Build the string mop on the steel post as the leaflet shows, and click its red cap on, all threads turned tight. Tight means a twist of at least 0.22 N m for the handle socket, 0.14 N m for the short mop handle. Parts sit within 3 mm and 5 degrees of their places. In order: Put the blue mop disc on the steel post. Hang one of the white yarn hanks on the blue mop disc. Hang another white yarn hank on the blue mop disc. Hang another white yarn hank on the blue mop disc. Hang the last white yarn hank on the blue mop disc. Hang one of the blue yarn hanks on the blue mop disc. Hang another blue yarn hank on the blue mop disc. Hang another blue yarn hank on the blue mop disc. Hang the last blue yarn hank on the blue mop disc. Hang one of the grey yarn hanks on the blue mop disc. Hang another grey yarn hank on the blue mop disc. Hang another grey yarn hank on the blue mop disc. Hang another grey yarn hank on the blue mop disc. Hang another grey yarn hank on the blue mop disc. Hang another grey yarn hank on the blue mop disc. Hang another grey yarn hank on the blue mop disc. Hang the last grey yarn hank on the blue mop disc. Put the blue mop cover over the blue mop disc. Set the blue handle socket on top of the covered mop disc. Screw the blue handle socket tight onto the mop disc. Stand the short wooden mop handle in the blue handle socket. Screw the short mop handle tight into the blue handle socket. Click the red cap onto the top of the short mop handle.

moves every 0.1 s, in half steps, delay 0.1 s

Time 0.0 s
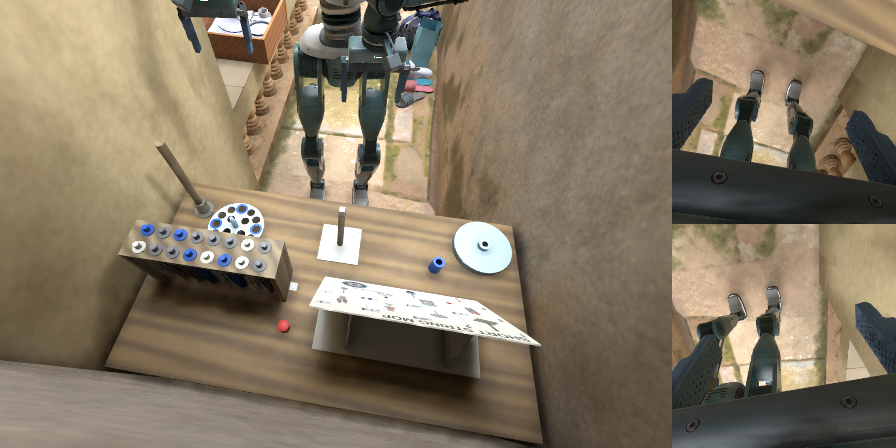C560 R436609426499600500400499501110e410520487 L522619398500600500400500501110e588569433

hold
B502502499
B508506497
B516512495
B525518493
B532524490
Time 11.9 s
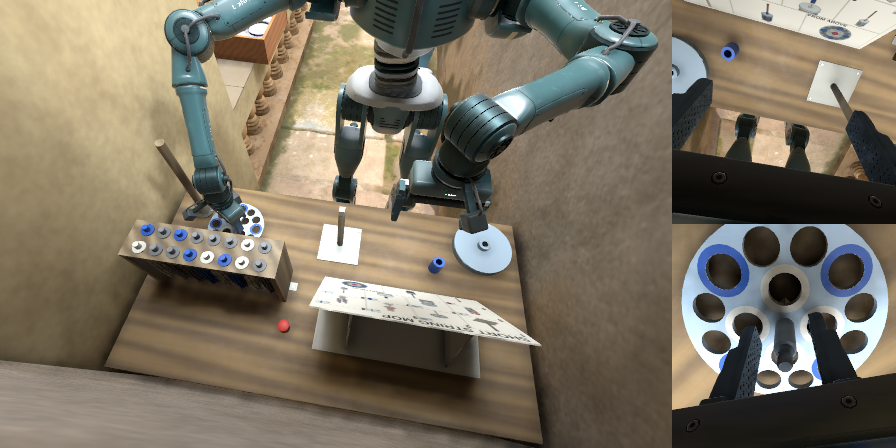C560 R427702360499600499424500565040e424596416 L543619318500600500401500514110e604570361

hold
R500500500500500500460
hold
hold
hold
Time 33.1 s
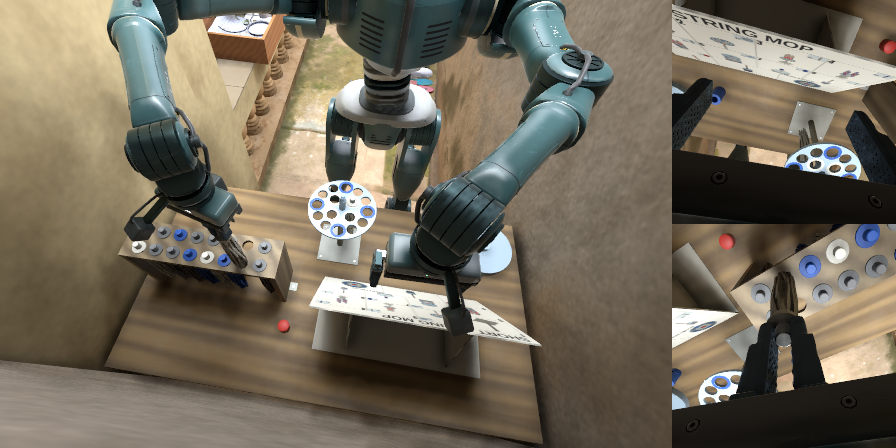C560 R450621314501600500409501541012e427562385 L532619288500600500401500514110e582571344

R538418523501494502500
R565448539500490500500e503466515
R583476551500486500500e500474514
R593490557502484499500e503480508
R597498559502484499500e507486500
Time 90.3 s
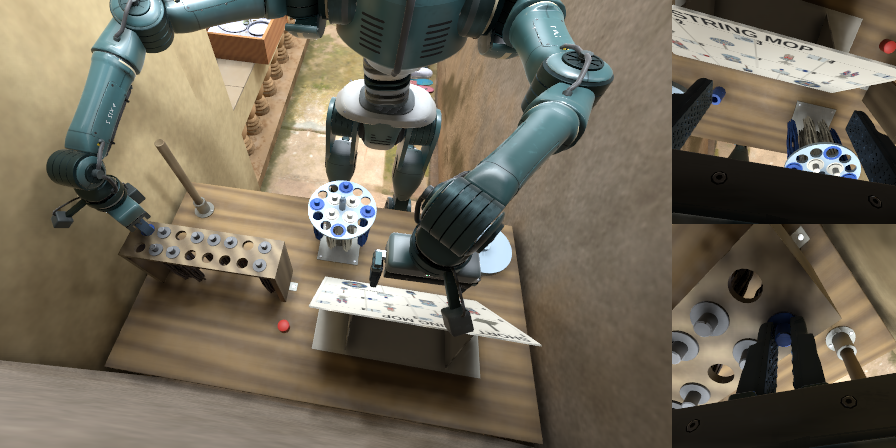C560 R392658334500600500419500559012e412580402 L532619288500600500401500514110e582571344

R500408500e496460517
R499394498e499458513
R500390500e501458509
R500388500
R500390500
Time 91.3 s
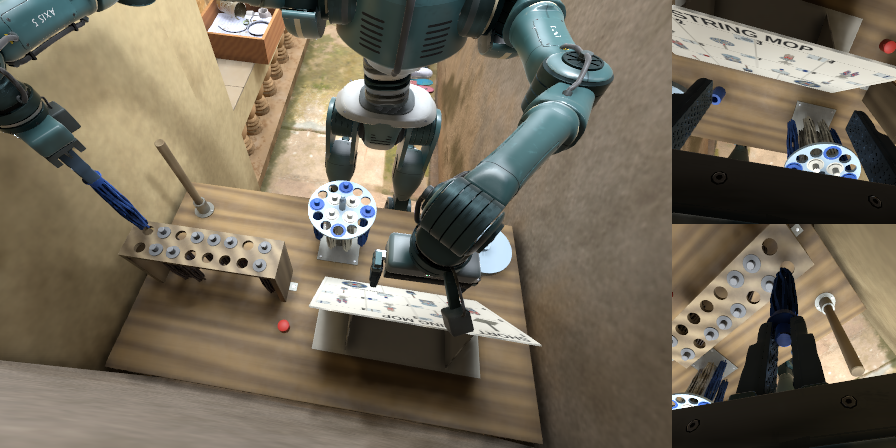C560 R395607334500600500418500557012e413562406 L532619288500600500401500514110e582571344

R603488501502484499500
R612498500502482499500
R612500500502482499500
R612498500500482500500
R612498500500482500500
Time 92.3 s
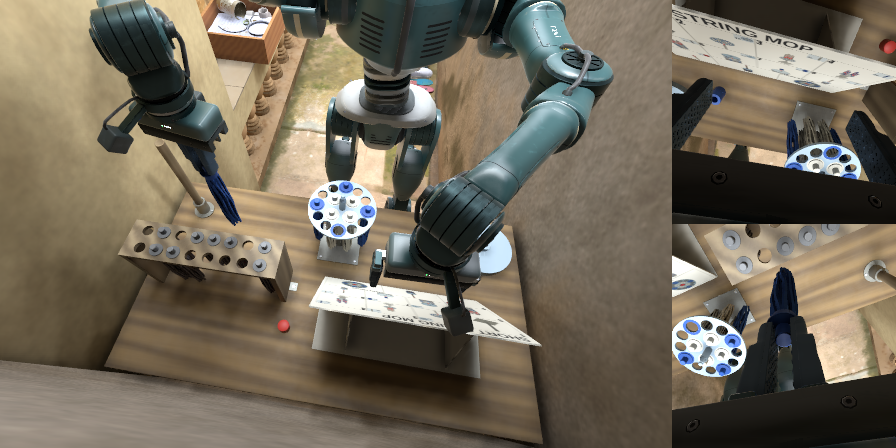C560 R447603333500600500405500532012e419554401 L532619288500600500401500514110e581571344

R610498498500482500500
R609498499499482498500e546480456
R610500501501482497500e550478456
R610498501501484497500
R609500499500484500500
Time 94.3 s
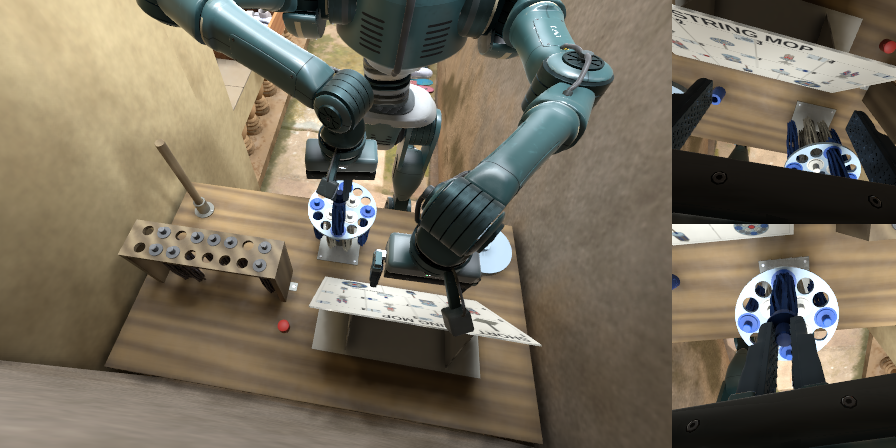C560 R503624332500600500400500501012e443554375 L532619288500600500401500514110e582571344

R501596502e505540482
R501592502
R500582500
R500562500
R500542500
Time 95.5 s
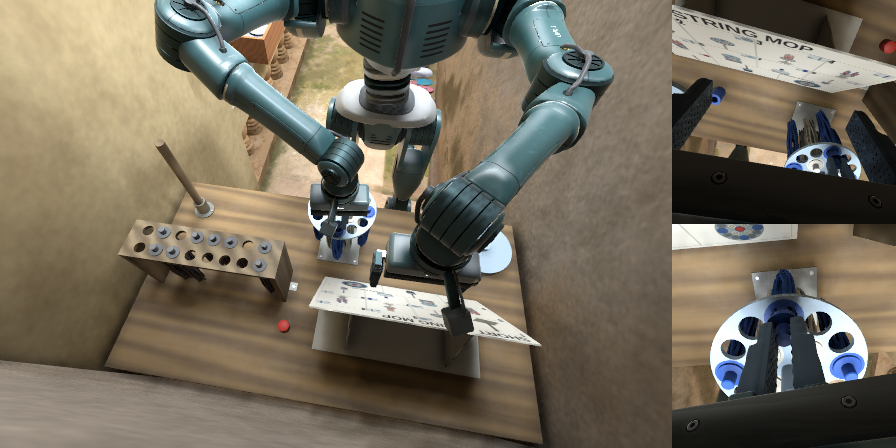C560 R503652332500600500400500501012e445568370 L532619288500600500401500514110e582571344

R501522502
R500522500
R500514500
hold
hold
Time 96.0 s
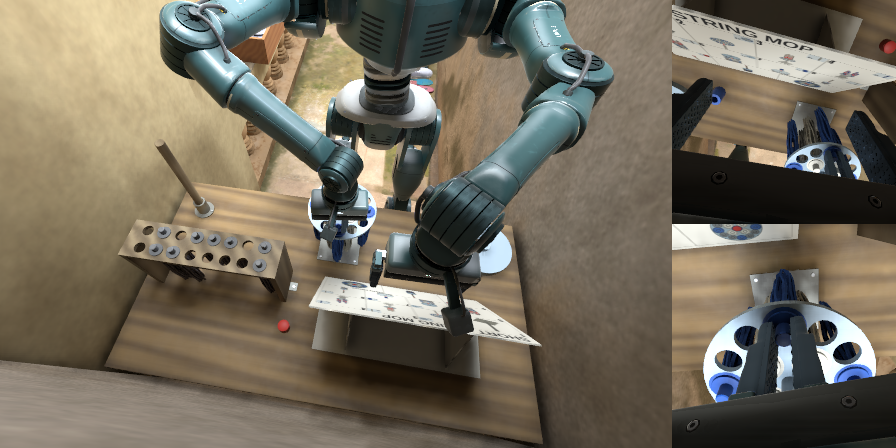C560 R504656333500600500400500501012e446570369 L532619288500600500401500514110e582571344

R500500500500500500510
R500500500500500500508
hold
hold
R500496500
R498480501
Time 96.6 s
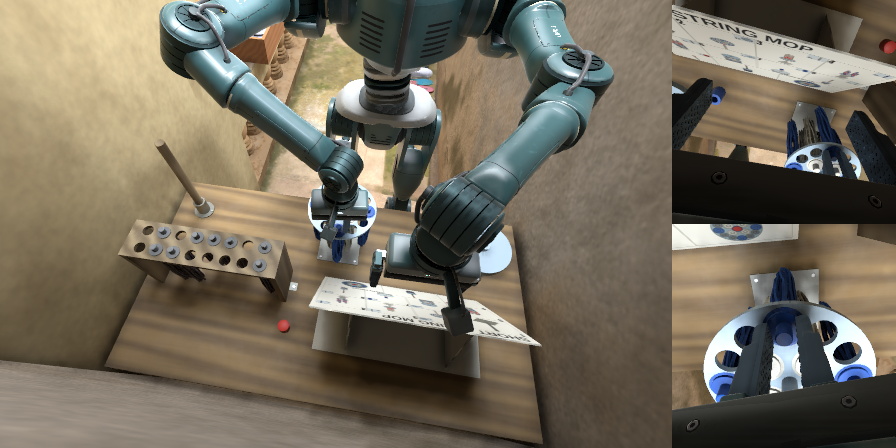C560 R504656333500600500400500501020e446570369 L532619288500600500401500514110e582571344

R494464499500500500509
R480458494500504500500
R457466489500510500500e472480520
R430484483500518500500e461486528
R409500480500522500500
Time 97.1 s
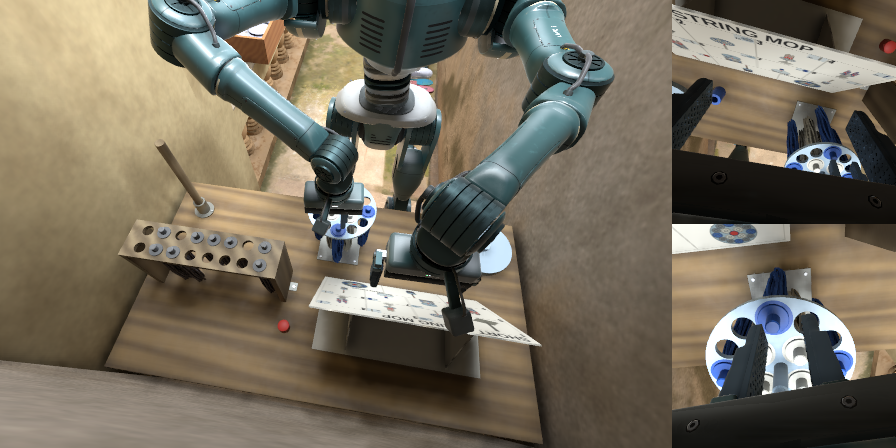C560 R499649332500600500400500504029e442566372 L532619288500600500401500514110e582571344

R398508475500524500500
R396510474500524500500
R397510476501524502500
R404510476501522502500
R423522480500518500500
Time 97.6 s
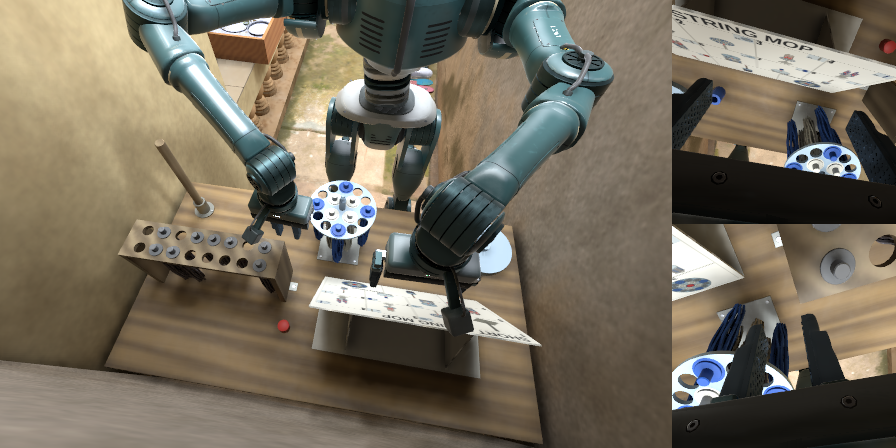C560 R476650327501600500403501523029e430568381 L532619288500600500401500514110e582571344

R446536487500512500500e492514505
R472542494e501514497
R492536498
R500524500
hold
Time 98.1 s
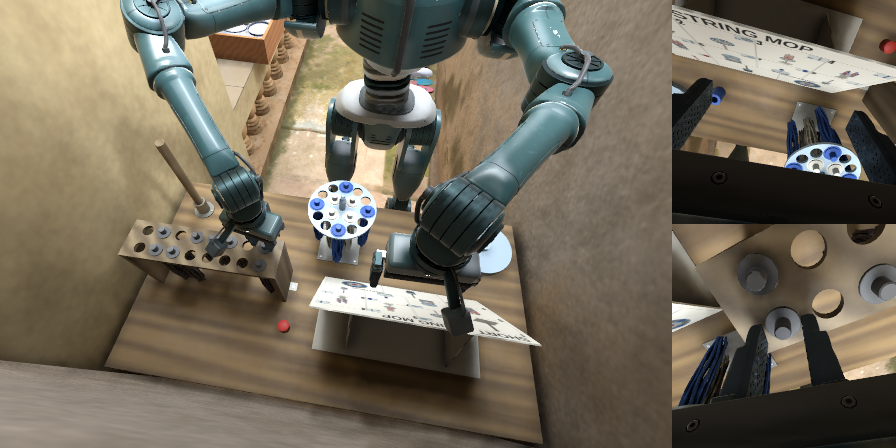C560 R461658323500600501406500534029e427572382 L532619288500600500401500514110e582571344

hold
hold
hold
R502502499500500500471
hold
hold
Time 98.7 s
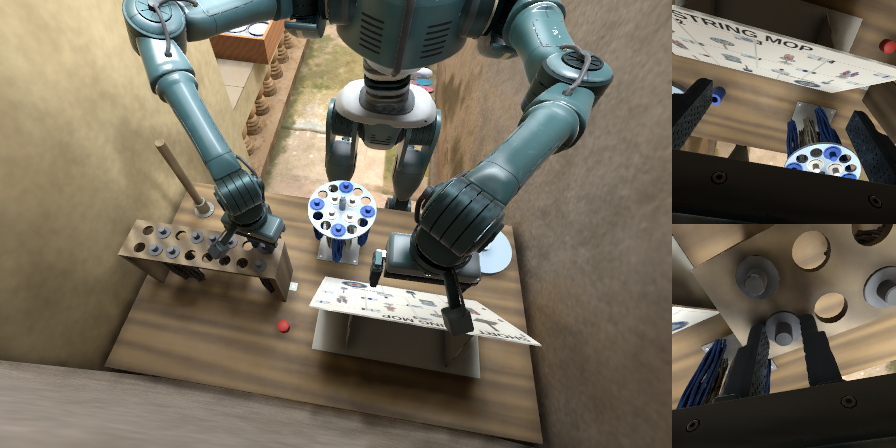C560 R461659323500600500406500534023e427573382 L532619288500600500401500514110e581571344

hold
hold
hold
R500496500
R500478500
R500456500
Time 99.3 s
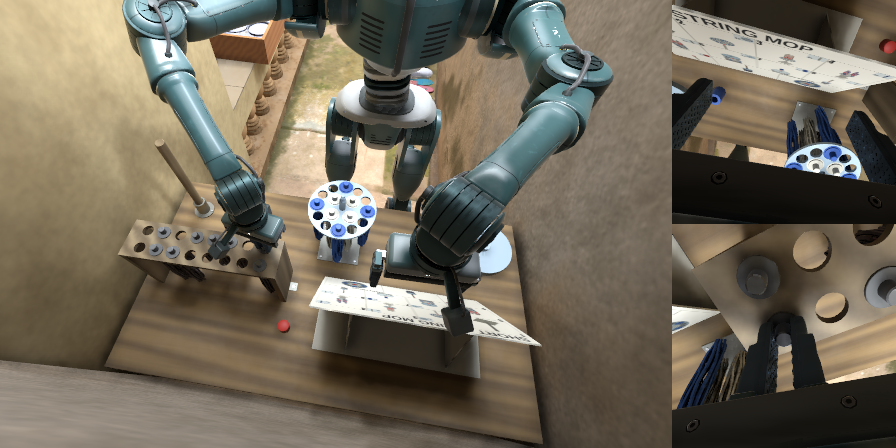C560 R462659323500600500406500534012e427573382 L532619288500600500401500514110e581571344

R499428498
R500406500
R500392500
R500390500e499450517
R500388500
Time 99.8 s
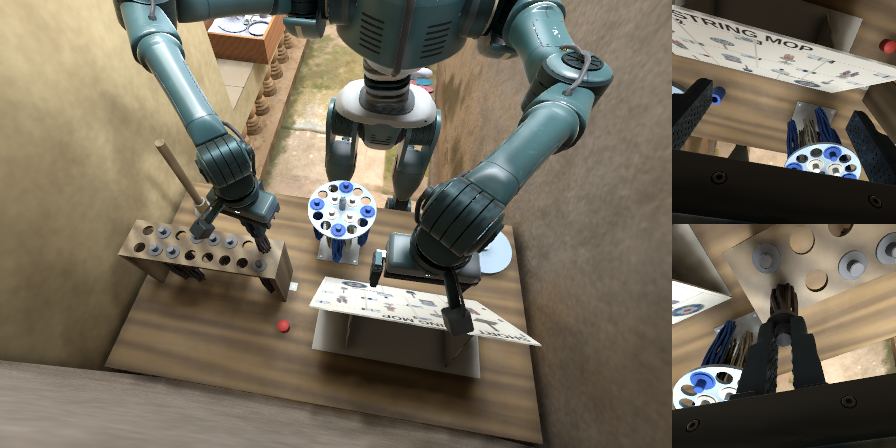C560 R461637323500600500406500534012e425565386 L532619288500600500401500514110e581571344

R502388499
R502390499
R507390503
R529400515500496500500e515454509
R553418528500490500500
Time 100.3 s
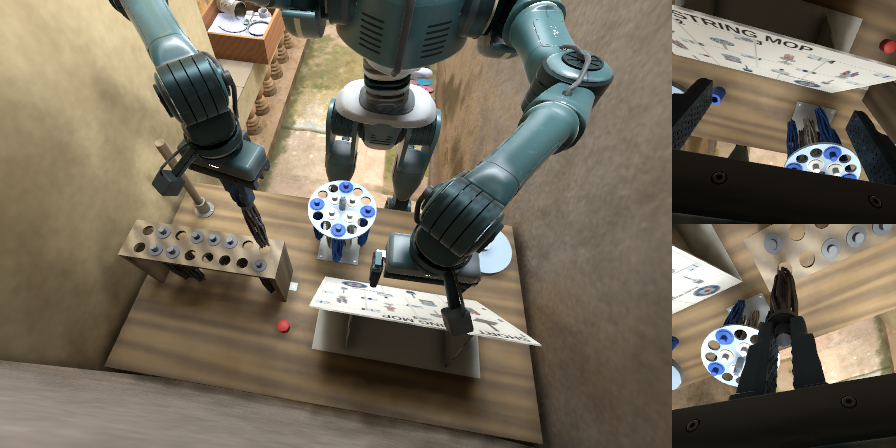C560 R463608323501600500406501534012e427554389 L532619288500600500401500514110e581571344

R575446540500486500500
R590472547500484500500
R596486550500484500500
R600490552502484499500e533474488
R600492552502484499500e538472485
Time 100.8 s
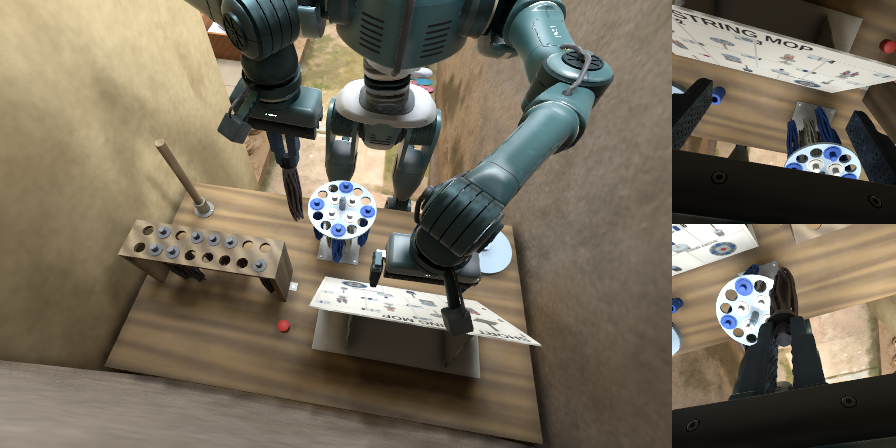C560 R482597333500600500403500523012e432545389 L532619288500600500401500514110e582571344

R598492553500484500500e541474483
R597492552500484500500e545476481
R596494550500484500500e551476479
R591500546502484499500e551480479
R582514543502486499500
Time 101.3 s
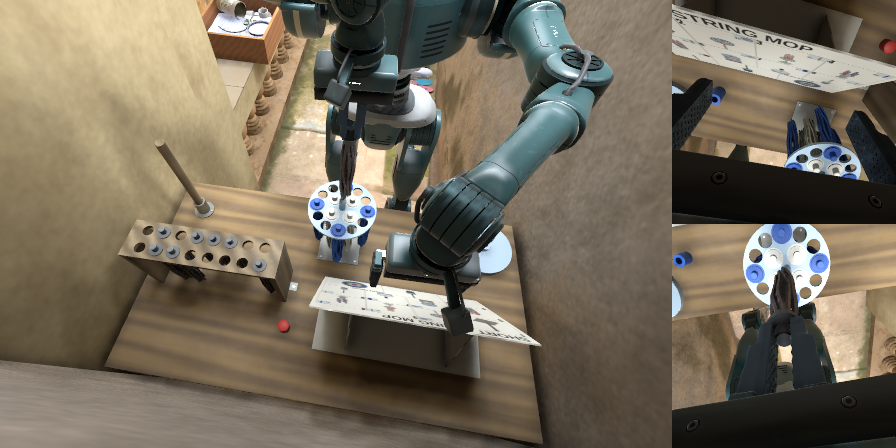C560 R507595346500600500400500509012e443538385 L532619288500600500401500514110e581571344

R554538529
R527558516499496498500
R509558506
R504546502
R503526501
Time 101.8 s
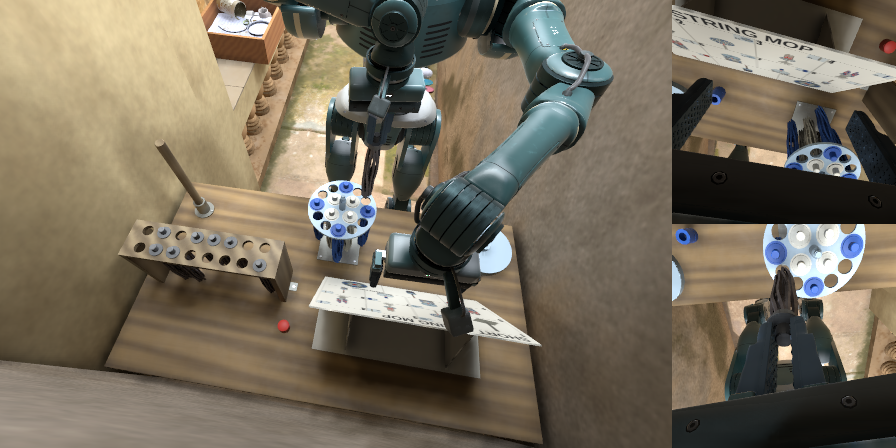C560 R520606353500600500400500501012e451540379 L532619288500600500401500514110e581571344

R500510500
hold
hold
R500520500e505502497
R502542499e506510491
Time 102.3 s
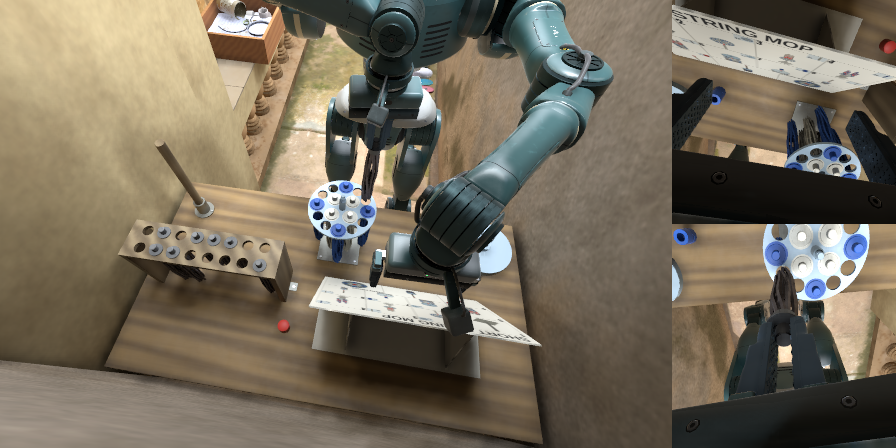C560 R520609353500600500400500501012e451541378 L532619288500600500401500514110e582571344

R503568501e507522481
R501584502e508532476
R498600501e510540472
R499610503e514546470
R501610502e520550468
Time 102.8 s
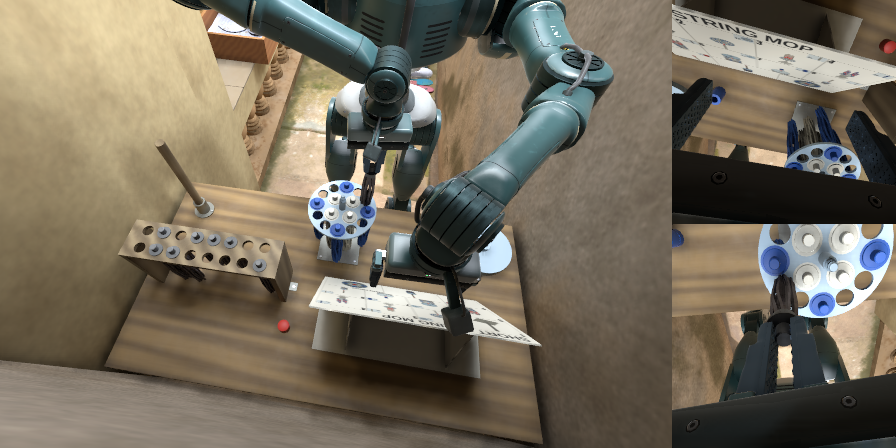C560 R521630353500600500400500501012e453547373 L532619288500600500401500514110e582571344

R501604502e518550472
R500580500e518540479
R500556500
R500526500
hold
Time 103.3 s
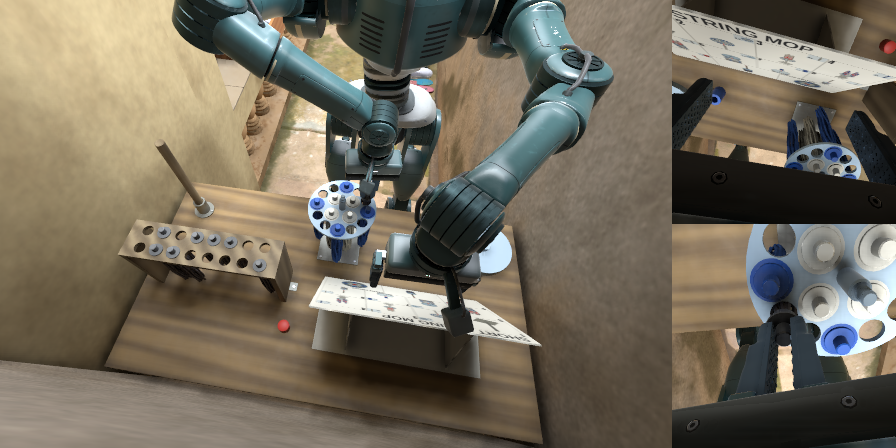C560 R521651353500600500400500501012e457558367 L532619288500600500401500514110e582571344

R500500500
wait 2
R500508500
R501518497
R501524497
R502522499
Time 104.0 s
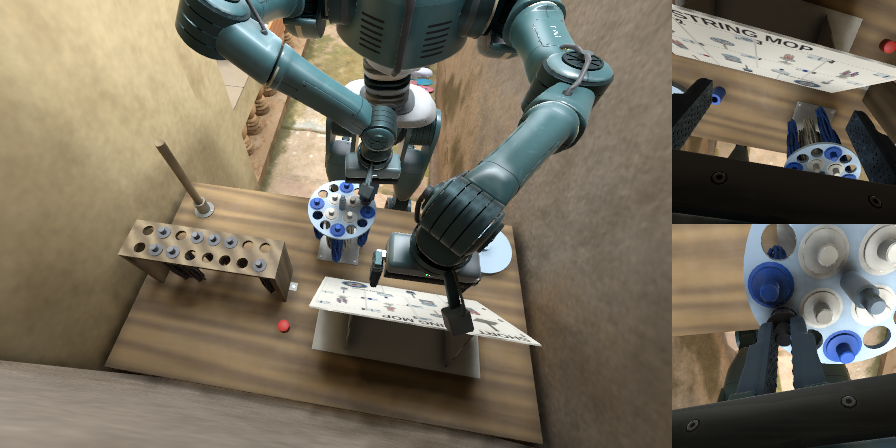C560 R521653353500600500400500501012e458560366 L532619288500600500401500514110e582571344

R501514502
hold
hold
hold
R500500500500500500510
R500500500500500500508
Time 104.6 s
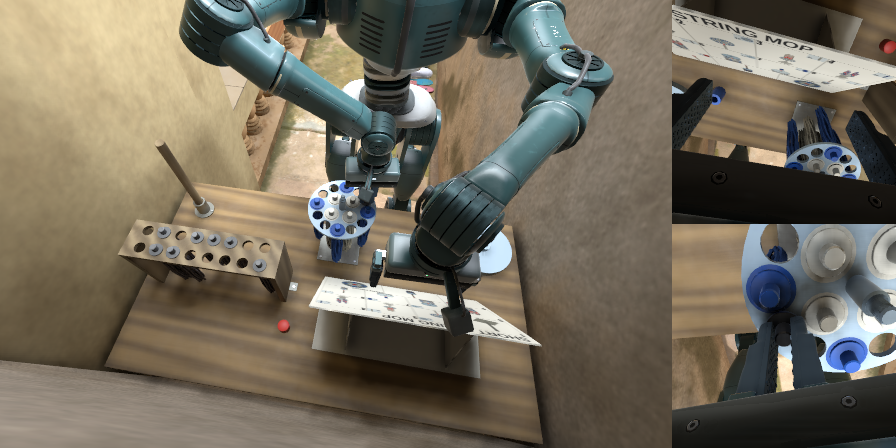C560 R521657353500600500400500501012e458562365 L532619288500600500401500514110e582571344

hold
hold
R499496498
R499480498
R499456498
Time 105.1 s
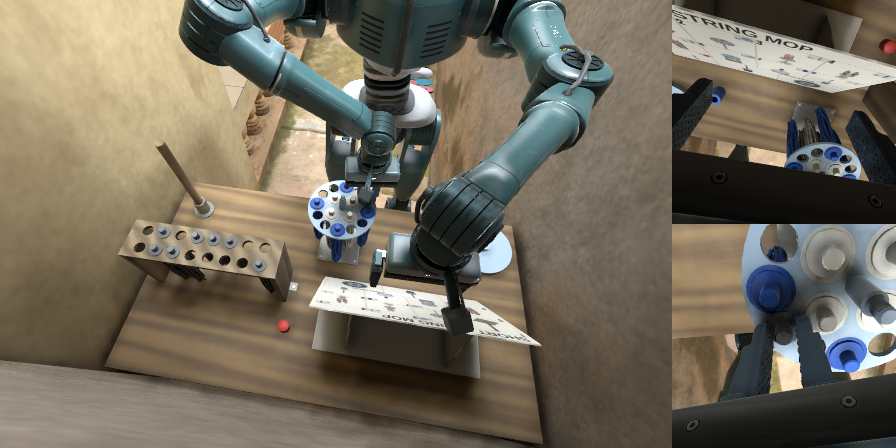C560 R521656353500600500400500501020e458562365 L532619288500600500401500514110e582571344

R497432499
R491422494
R470438479
R446466464e457486525
R423490447
